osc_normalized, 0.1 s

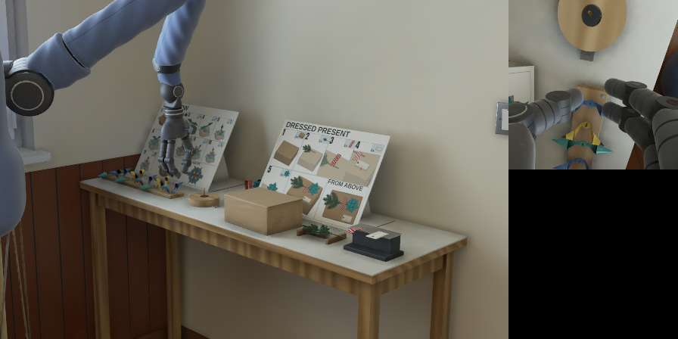R 354 -673 101, 4 -7 -100, -63 77 -9, 23, tips 0 -23 177, 15 22 178, -15 22 178. Base. Camera -2057 -442 645, 96 -19 -22, -20 -98 1

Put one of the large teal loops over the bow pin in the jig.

[0.108, 0.120, 0.001, -0.041, -0.026, -0.024, 0.70, 0.000, 0.000, 0.000, 0.000, 0.000, 0.000, 0.000, 0.000, 0.000, 0.000, 0.000, 0.000]
